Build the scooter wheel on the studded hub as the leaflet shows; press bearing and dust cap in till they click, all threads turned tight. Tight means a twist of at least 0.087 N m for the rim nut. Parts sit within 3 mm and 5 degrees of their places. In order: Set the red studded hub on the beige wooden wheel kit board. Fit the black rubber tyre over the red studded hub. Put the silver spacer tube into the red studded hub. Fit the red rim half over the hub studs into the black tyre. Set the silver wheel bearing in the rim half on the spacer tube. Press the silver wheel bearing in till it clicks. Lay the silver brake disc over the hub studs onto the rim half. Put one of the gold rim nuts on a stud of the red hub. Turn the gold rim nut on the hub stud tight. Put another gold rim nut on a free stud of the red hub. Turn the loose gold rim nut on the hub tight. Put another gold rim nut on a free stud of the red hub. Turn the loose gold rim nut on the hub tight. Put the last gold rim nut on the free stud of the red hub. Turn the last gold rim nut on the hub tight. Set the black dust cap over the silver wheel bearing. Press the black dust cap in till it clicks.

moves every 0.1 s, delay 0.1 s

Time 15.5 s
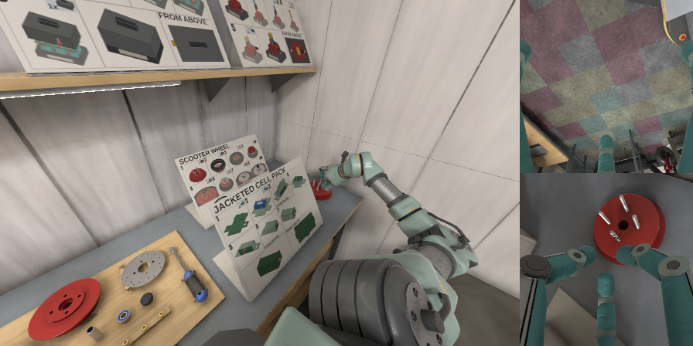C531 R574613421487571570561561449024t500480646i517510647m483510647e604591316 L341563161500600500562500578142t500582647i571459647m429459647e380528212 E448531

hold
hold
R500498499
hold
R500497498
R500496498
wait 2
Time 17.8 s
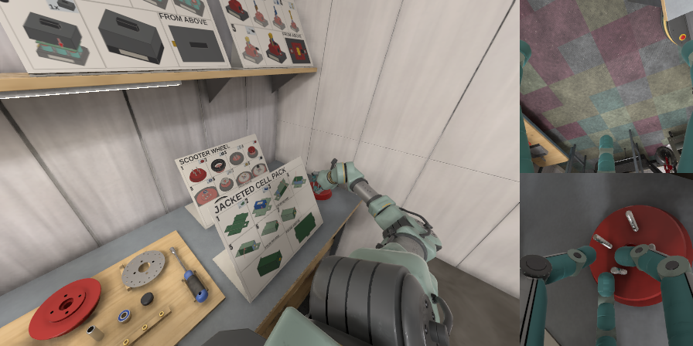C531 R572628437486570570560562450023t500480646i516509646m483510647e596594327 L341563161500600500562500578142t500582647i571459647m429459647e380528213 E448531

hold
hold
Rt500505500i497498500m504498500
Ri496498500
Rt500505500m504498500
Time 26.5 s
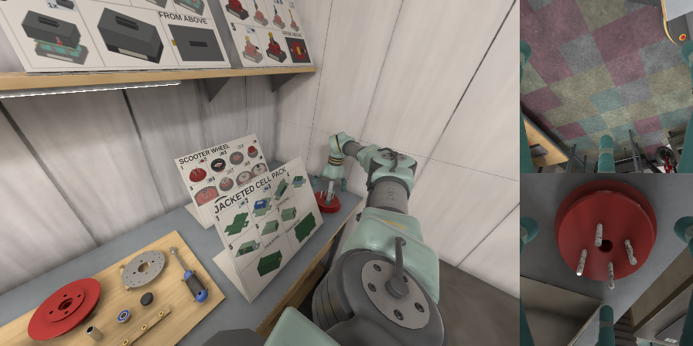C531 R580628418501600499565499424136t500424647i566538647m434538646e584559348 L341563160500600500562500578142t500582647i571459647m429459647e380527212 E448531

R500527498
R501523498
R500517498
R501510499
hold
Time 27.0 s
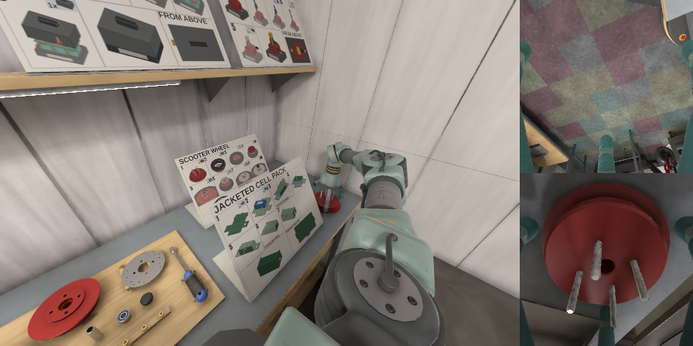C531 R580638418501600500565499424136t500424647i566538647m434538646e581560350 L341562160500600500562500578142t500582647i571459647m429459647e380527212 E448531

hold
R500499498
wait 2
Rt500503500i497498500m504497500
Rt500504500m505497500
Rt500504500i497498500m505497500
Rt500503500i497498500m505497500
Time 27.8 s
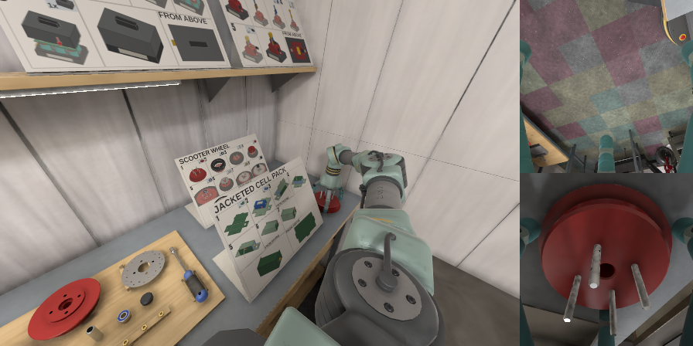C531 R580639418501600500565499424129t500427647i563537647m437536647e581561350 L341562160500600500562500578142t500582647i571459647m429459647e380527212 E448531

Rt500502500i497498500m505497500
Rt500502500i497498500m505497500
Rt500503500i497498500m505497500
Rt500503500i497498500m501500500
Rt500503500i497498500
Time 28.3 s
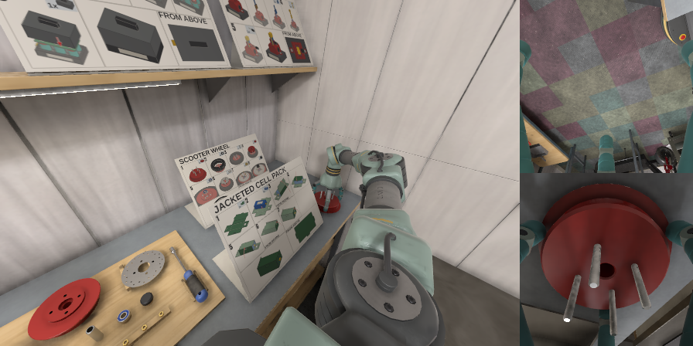C531 R580639418501600500565499424119t500431647i559534647m443533646e581561350 L341562160500600500562500578142t500582647i571459647m429459647e380527212 E448531

Rt500504500i497498500
Rt500499500i497498500
Rt500499500i501500500m501499501
Rt500511501i487492501m516490501
Rt500524500i471484498m531482498
Rt500533498i460477494m541476493
Ri461478494
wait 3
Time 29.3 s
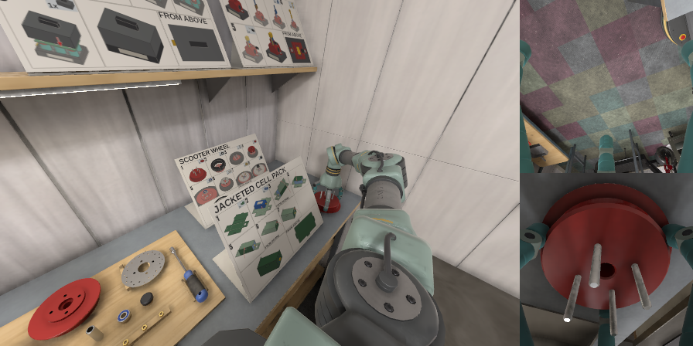C531 R580639418500600500565500424111t500436647i554532647m445532647e581561350 L341562160500600500562500578142t500582647i571459647m429459647e380527212 E448531

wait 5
R500493499
R500487499
R500474499
R499459498
R500448496
R501441494i462476494m540478494
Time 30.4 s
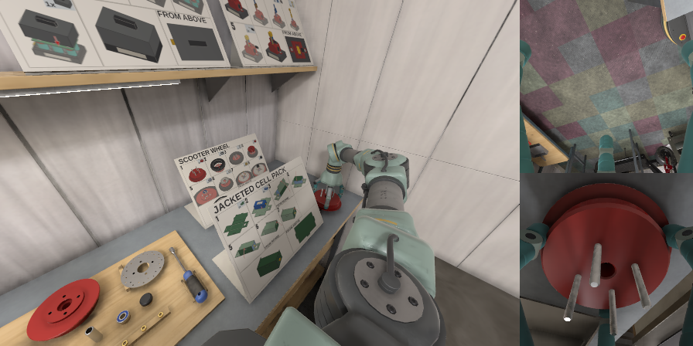C531 R580635418501600500565499424111t500436647i554532647m445532647e582560348 L341562160500600500562500578142t500582647i571459647m429459647e380527211 E448531

R504444488
R507450482
R513459471e526506477
R518467461e533511470
R522473452e538513463
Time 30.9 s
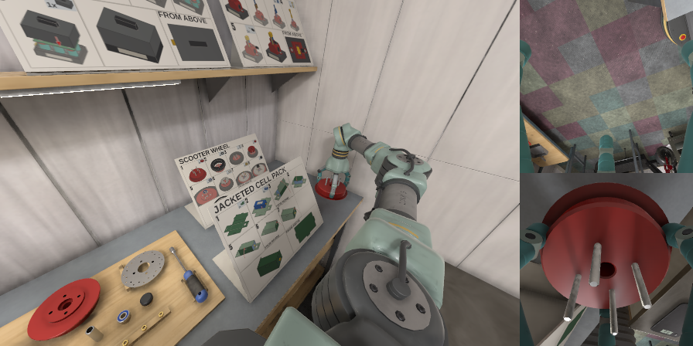C531 R582615413501600500566499424111t500435647i555531647m446532647e592560341 L341562160500600500562500578142t500582647i571459647m429459647e380527212 E448531

R524477447e539509458
R525479445e538502455
R524481447e534498456
R518484460e524496467
Re514496481
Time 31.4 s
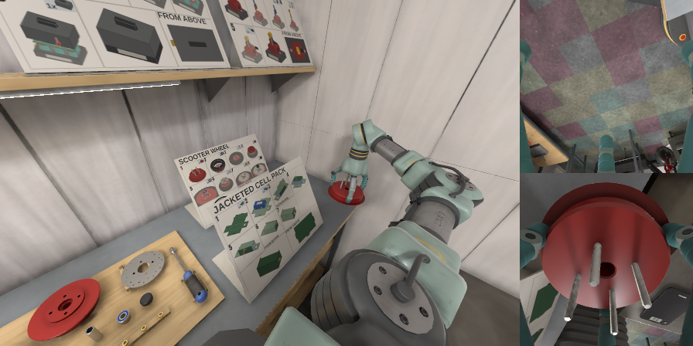C531 R590609396500600500565500424111t500435647i555531647m446532647e604563328 L341563160500600500562500578142t500582647i571459647m429459647e380528212 E448531

R504493488
hold
hold
Ri461478494m538477494
hold
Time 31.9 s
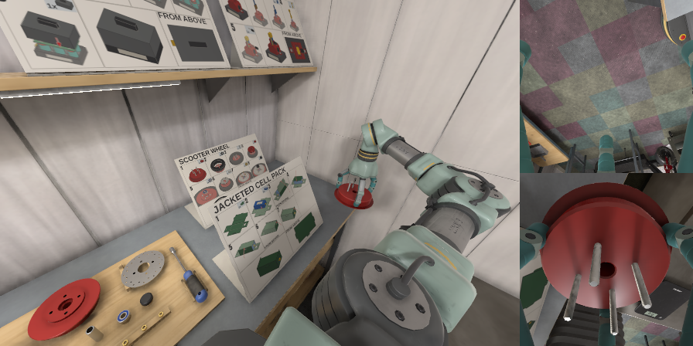C531 R592607390501600500565499424111t500435647i555531647m446532647e608562323 L341563161500600500562500578142t500582647i571459647m429459647e380528212 E448531

hold
hold
R500496497
hold
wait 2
E502501
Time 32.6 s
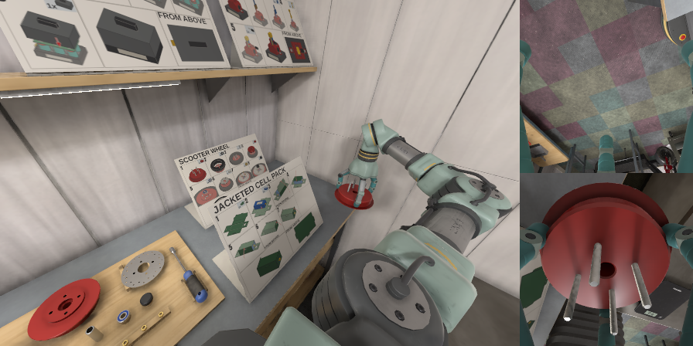C531 R593607390501600500565499424111t500435647i555531647m446532647e608562322 L341563160500600500562500578142t500582647i571459647m429459647e380528212 E448531

E519509
E549522
E584538
E611550
E621555
E611551
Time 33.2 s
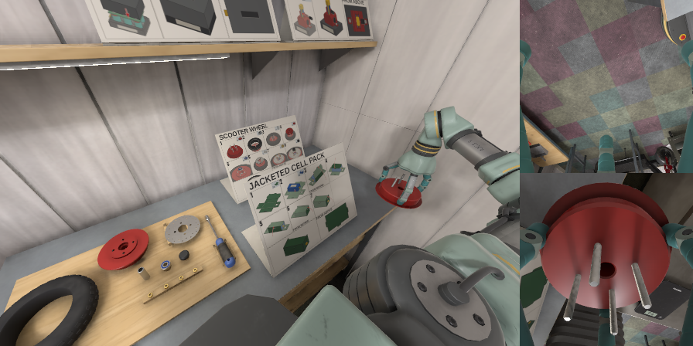C538 R631605361500600500543499410111t500435647i555531647m446532647e628560292 L328560206500600500580500559142t500582647i571459647m429459647e379525245 E464538

E582538
hold
hold
hold
hold
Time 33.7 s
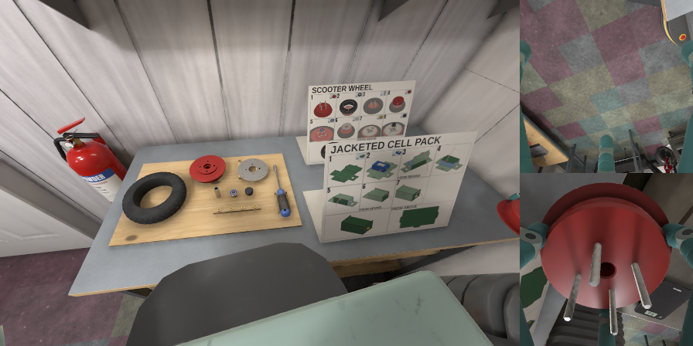C549 R673601301500600499504499400111t500435647i555531647m446532647e643556238 L333557278500600500597500522142t500582647i571459647m429459647e395522294 E487549

hold
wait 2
B500503500
B500511499
B501523498
B501535497
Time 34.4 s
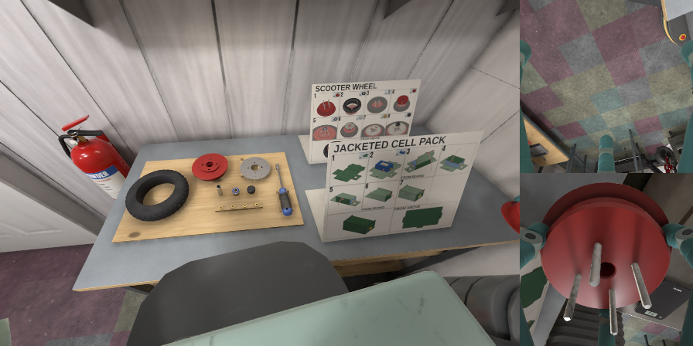C549 R673602299500600499503499400111t500435647i555531647m446532647e641556237 L333556280500600500598500522142t500582647i571459647m429459647e395522295 E487549

B502547497
B502556496
B503564496
B502568495
B502570495
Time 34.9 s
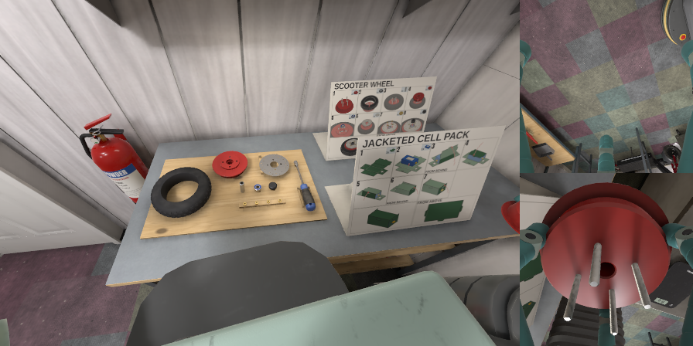C549 R672601299500600499503499400111t500435647i555531647m446532647e642556237 L332557279500600500598500522142t500582647i571459647m429459647e395522295 E487549

R501497499 B502569495
B503567496
B503562496
B502555496
B501545497
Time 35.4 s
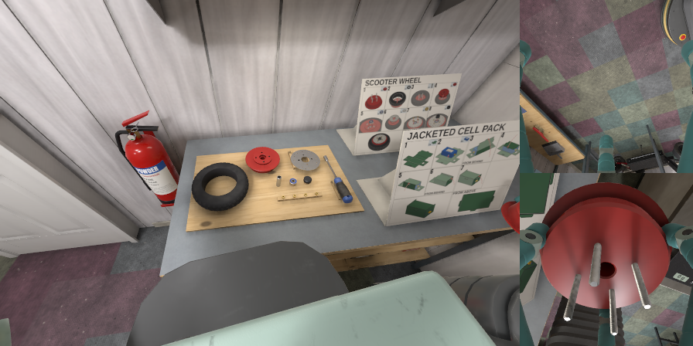C549 R674601299500600499503499400111t500435647i555531647m446532647e641556237 L333557280500600500598500522142t500582647i571459647m429459647e395522295 E487549

B501534498
B501522499
hold
hold
hold
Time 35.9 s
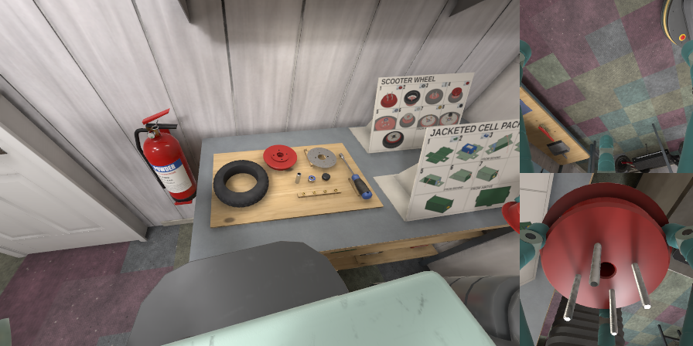C549 R674601299501600500503500400111t500435647i555531647m446532647e645556238 L334557280500600500598500522142t500582647i571459647m429459647e398521296 E487549

hold
hold
hold
L496501498
L499500498
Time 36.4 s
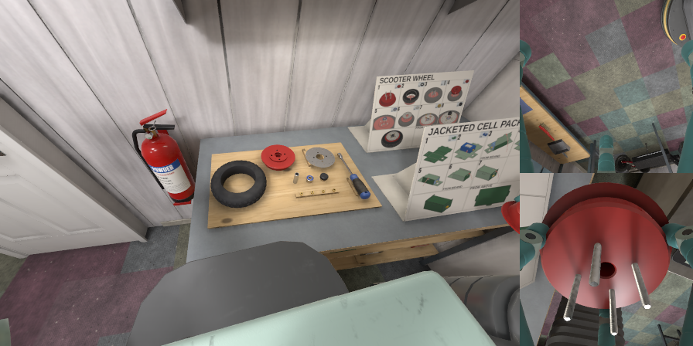C549 R673601299500600499503499400111t500435647i555531647m446532647e642556237 L333557279500600500598500522142t500582647i571459647m429459647e395522295 E487549

L501500497498500500500
L501502493496499500500
L500505489493499499500
L499508484490499499500
L499509479487498498500
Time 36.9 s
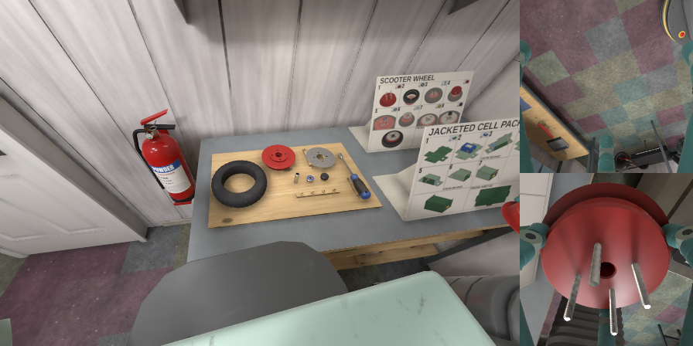C549 R673602299500600499503499400111t500435647i555531647m446532647e642556237 L333557278500600497598501522142t500582647i571459647m429459647e396523296 E487549

L501510475484498498500
L502510471481497498500
L504509467478497498500
L505508464475496498500
R499496499 L506506461472496497500
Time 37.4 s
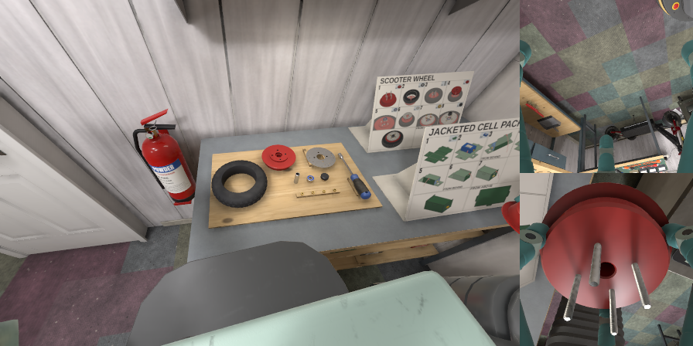C549 R673601299500600499503499400111t500435647i555531647m446532647e643556237 L334561269503597476597503524142t500582647i571459647m429459647e395529297 E487549

L507503458469496496500
L509499457466495496500
L511494457464495495500
L513488458461494495500e497551501
L515481461459493494500
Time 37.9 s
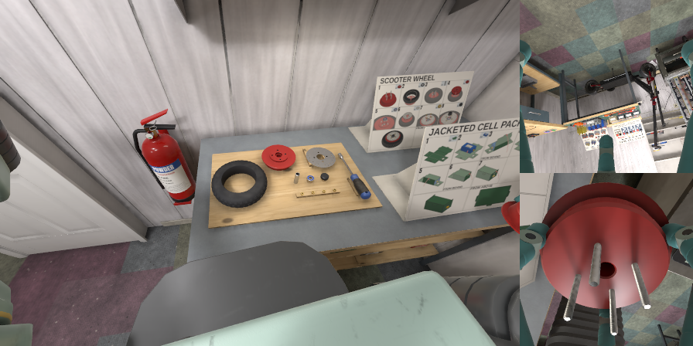C549 R673601299500600499503499400111t500435647i555531647m446532647e643556237 L338561253509580441596510527142t500582647i571459647m429459647e394543300 E487549

L517475465457493494500
L519470471455492493500
L521465479453491493500
L523460489451490493500
L524457500449489493500
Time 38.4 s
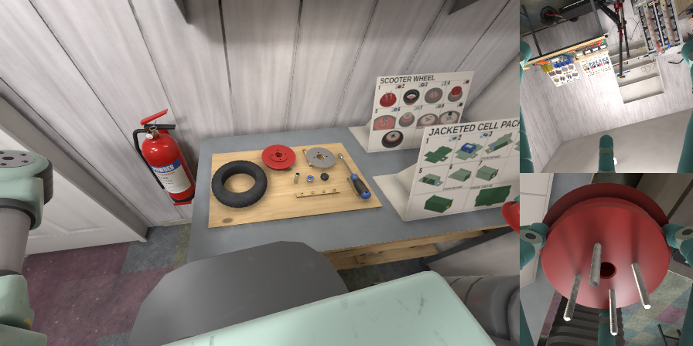C549 R673601299500600499503499400111t500435647i555531647m446532647e643556237 L345551240520537409594518528142t500582647i571459647m429459647e393563298 E487549

L525456512447488492500
L526456524446487491500
L525457536445483489500e498566465
L524456548444478486500e494563457
L522454562444469482500e487558447
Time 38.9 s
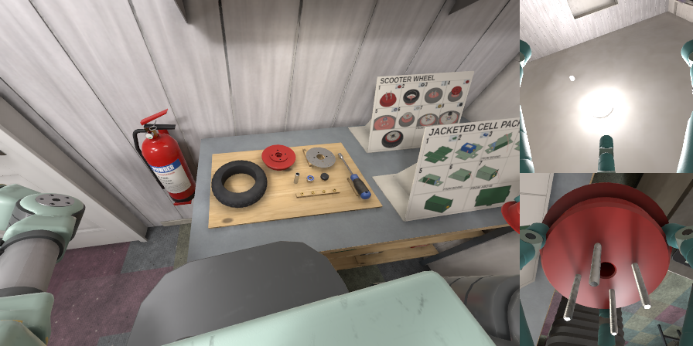C549 R673602299500600499503499400111t500435647i555531647m446532647e643556237 L355533244535470411592528527142t500582647i571459647m429459647e394587291 E487549

L520455579446457478500e482551440
L519463596452446479500e479542436
L519479610459437484500e479534436
L523499619466432492500e481528438
L529519619473434502500e484522443
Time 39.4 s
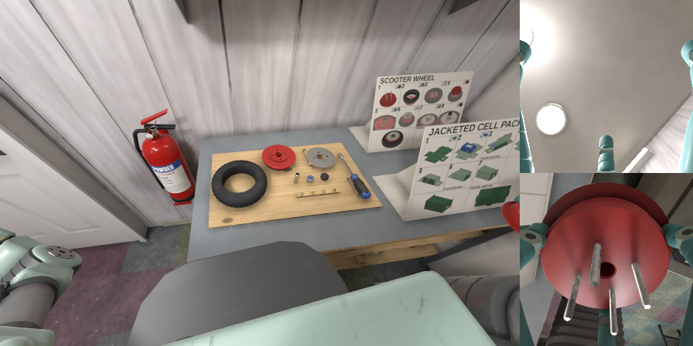C549 R673601299500600499503499400111t500435647i555531647m446532647e643556237 L364515276549417475579530554142t500582647i571459647m429459647e388605270 E487549

L539534609482442511500e487516452
L552540592491457517500e490509465
L566538572499473520500e492502479
L577531554504488521500e493495493
L583525541506497522500e491489502
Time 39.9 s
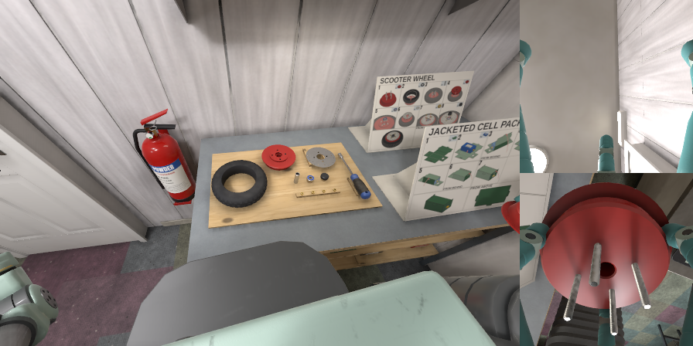C549 R673601299500600499503499400111t500435647i555531647m446532647e643556238 L380525317555422531525551583142t500582647i571459647m429459647e383611254 E487549

L584523531507503523500e489483509
L582524524507506523500e487479511
L579527517508507524500e486476512
L574531512508508523500e486475512
L569536506508508522500e487476511
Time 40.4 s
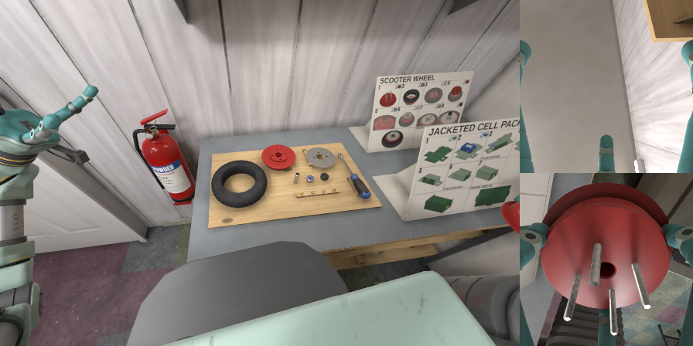C549 R673602299500600499503499400111t500435647i555531647m446532647e643556237 L412536331575439525511548587142t500582647i571459647m429459647e379606256 E487549

L564540501507509522500e487476510
L561543497508509522500e489477511
L562545492510511523500e492476516
L568547488514514526500e499477525
L576548484518517531500e506475537
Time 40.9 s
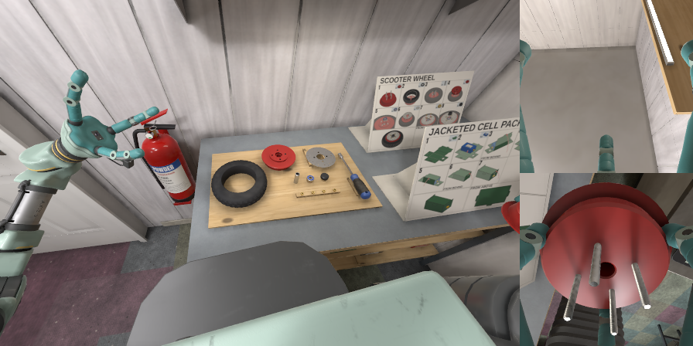C549 R673601299500600499503499400111t500435647i555531647m446532647e643556237 L438551332591461510508541591142t500582647i571459647m429459647e375598260 E487549

L579548482522521535500e513473547
L576547481525522538500
L567546482527523539500
L555545484527522539500
L543545487527522538500
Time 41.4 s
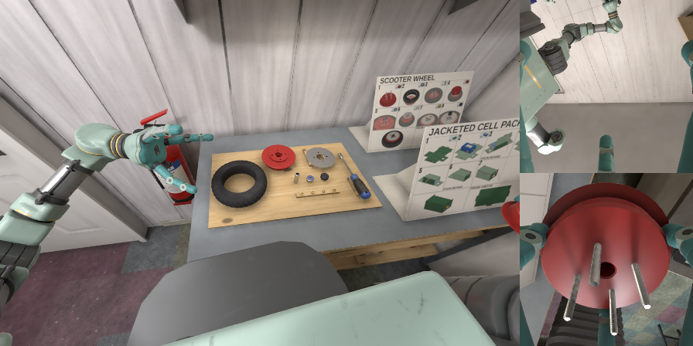C549 R673602299500600499503499400111t500435647i555531647m446532647e642556237 L466571325598504480518521596142t500582647i571459647m429459647e379588275 E487549

L531543491527521537500
L521541496526520536500
L512537500525518535500
Rt501531498i461477493m538478494 L504533504524517534500
L498528508523516533500e523459528
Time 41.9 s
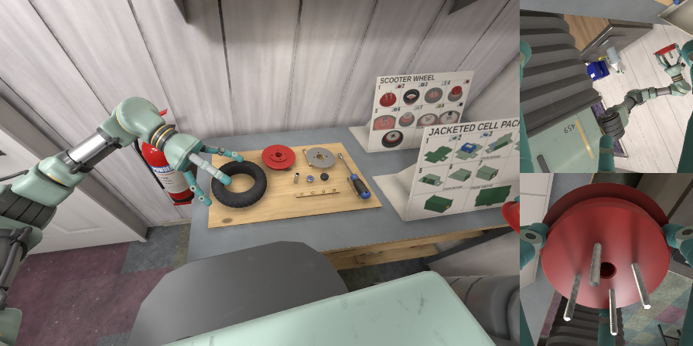C549 R673601299500600499503499400111t500435647i555531647m446532647e642556237 L479591322573560467541501591142t500582647i571459647m429459647e388570293 E487549

L492523511522515531500e523459525
L489518513521513529500e523462522
L486514515520512527500e522464519
L485510516518511526500e521466516
L484506516517510523500
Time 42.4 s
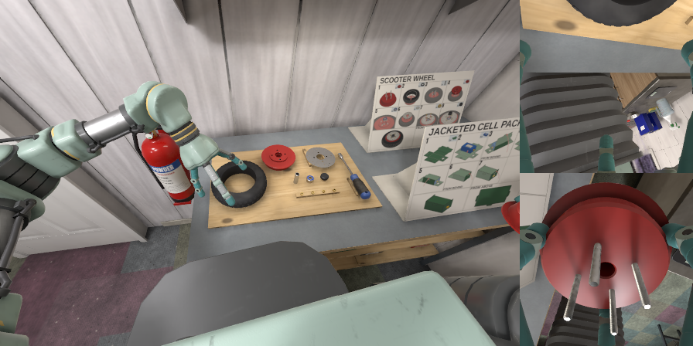C549 R673601299500600499503499400111t500435647i555531647m446532647e642556237 L475600327538590477558496581142t500582647i571459647m429459647e396556301 E487549

L484502515515508521500
L485500514514507519500
L486498513512506517500
L487497512510505514500e514482507
L489497510508504512500
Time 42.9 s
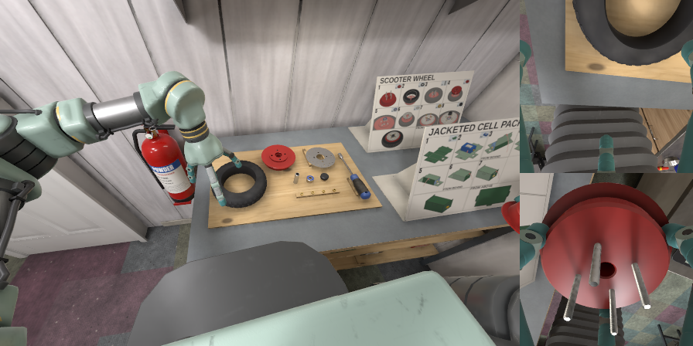C549 R673602299500600499503499400111t500435647i555531647m446532647e642556237 L470602333513599491567498575142t500582647i571459647m429459647e400547303 E487549

L491497508507503509500
L493497505505503506500
L495497503503502504500
hold
hold
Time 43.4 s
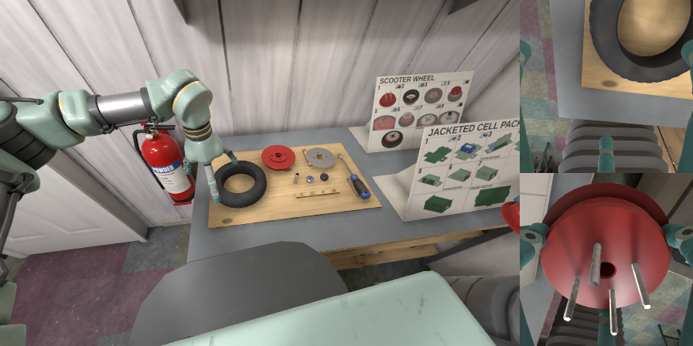C549 R673602299500600499503499400111t500435647i555531647m446532647e642556237 L466602336501600499570500571142t500582647i571459647m429459647e402543305 E487549

hold
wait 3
L498498497
hold
Rt501531498i460477493m537479494
hold
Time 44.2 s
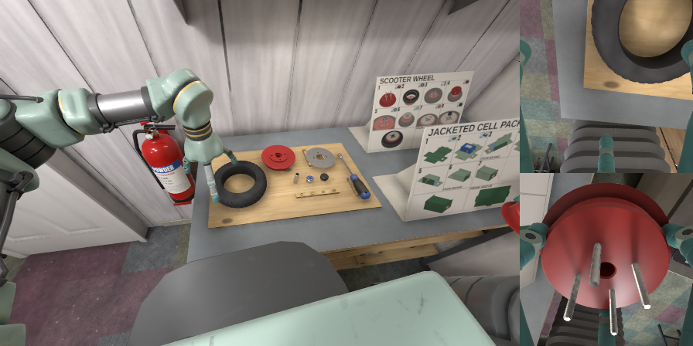C549 R673602299500600499503499400111t500435647i555531647m446532647e642556237 L466601336500600500570500571142t500582647i571459647m429459647e403542305 E487549

hold
L499502498t500493500i494503500m506503500
L499505498t500488500i490506500m510506500
L499509498t500489500i490506500m510506500
L499510498t500491500i491505500m509505500
L499511499t500494500i490506500m510505500
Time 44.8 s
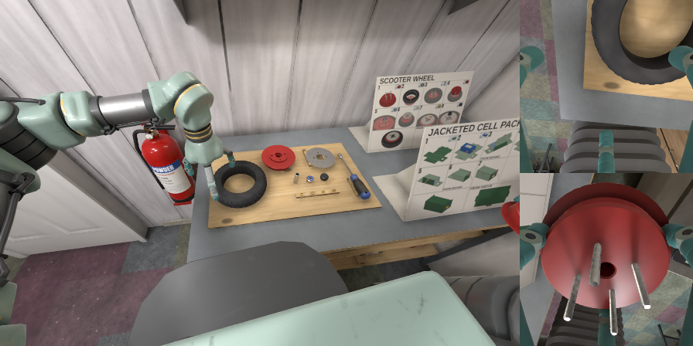C549 R673602299500600499503499400111t500435647i554531647m446532647e642556237 L466603336500600500570501571124t500570647i561465647m439465647e402543305 E487549

L499511499t500495500i490506500m510506500
L499511498t500495500i491505500m509506500
L499511498t500493500i490505500m509506500
L499511498t500492500i490506500m510506500
L499510499t500492500i491505500m509505500
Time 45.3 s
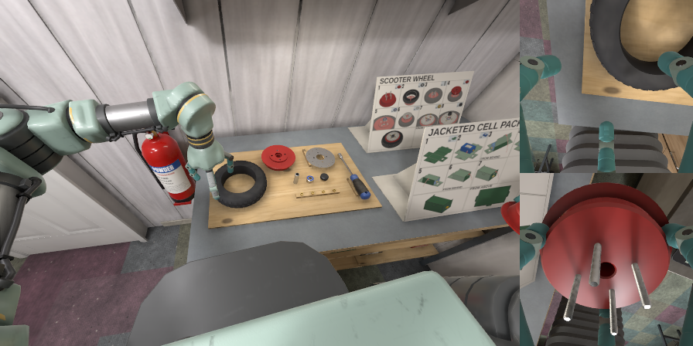C549 R673602299500600499503499400111t500435647i554531647m446532647e642556237 L466608336500600499570501571096t500560647i546473647m453473647e402546305 E487549

L499510499t500492500i496502500m504502500
L499510499t500492500i498502500m503501500
L499511498t500492500
L499510498t500493499i486508497m514508497
L499507498t500498500i499500500m501501500
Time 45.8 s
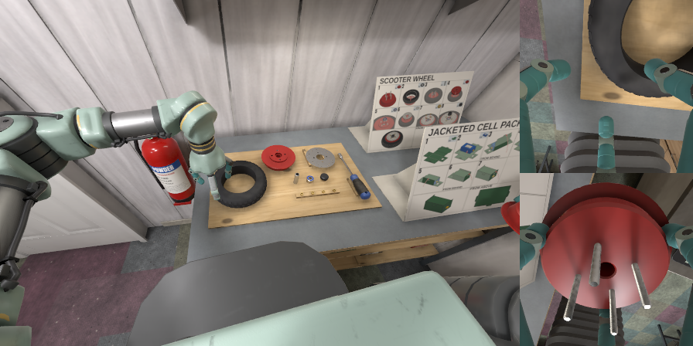C549 R673602299500600499503499400111t500435647i554531647m446532647e642556237 L466612336500600500570501571077t500548647i540477647m461477647e402549305 E487549

Rt501531498m536479495 Lt500499500m498499500
Rt501531498i459476493
Rt501531498
Rt501531498
Rt501531498i460477493
Rt501531498 L498501499
Rt501531498 L499510499
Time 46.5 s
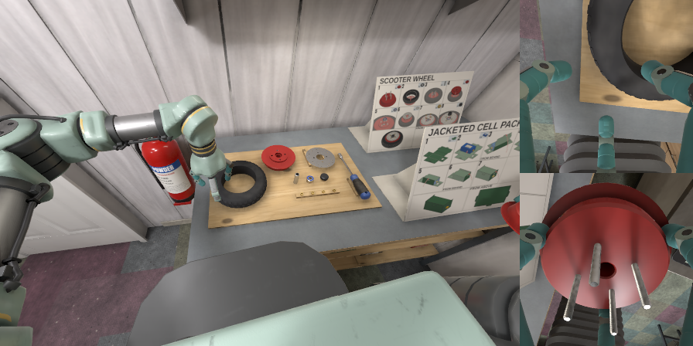C549 R673602299500600499503499400111t500435647i554531647m446531647e642556237 L466614336500600500570500571074t500546647i539477647m461478646e402550305 E487549

Rt501531498 L499521499
Rt501531498 L500530499501500500500
Rt501531498i460476492 L500533499
Rt501531498 L500529500
Rt501531498i460476493 L500522499
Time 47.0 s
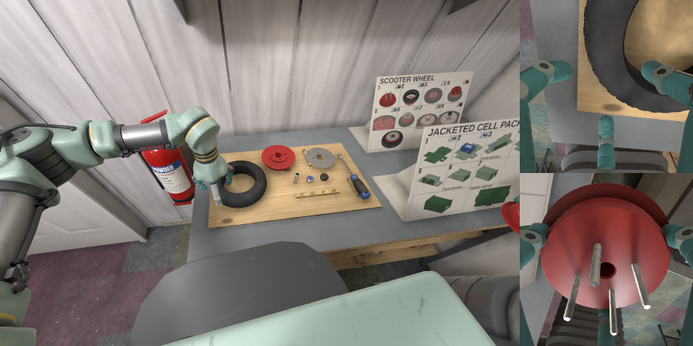C549 R673602299500600499503499400111t500435647i554531647m445531647e642556237 L466621336500600500570500571074t500546647i539477647m461478646e403555305 E487549

Rt501531498 L499514499
Rt501532498
Rt501532498
Rt501531498
Rt501531498
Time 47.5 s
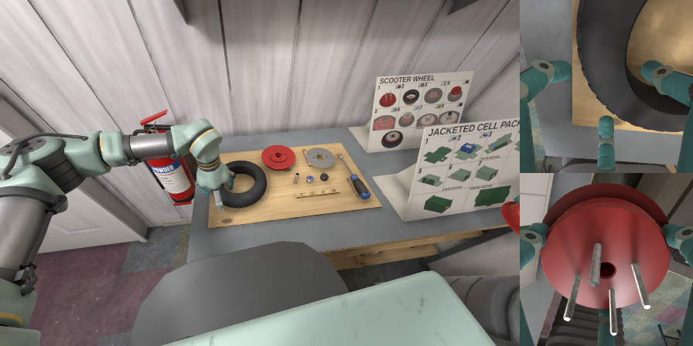C549 R673602299500600499503499400111t500435647i554531647m446531647e642556237 L466627337500600500570500571074t500546647i539477647m461478646e403559305 E487549

Rt501531498
Rt501532498 Lt500496500i496502500m504502500
Rt501532498 Lt500495500i496503500
Rt501531498 Lt500495500i496503500m504502500
Rt501531498 Lt500495500i495503500m504503500
Rt501532498m536480495 Lt500495500i495503500m504503500
Rt501532498 Lt500494500i495503500m504503500
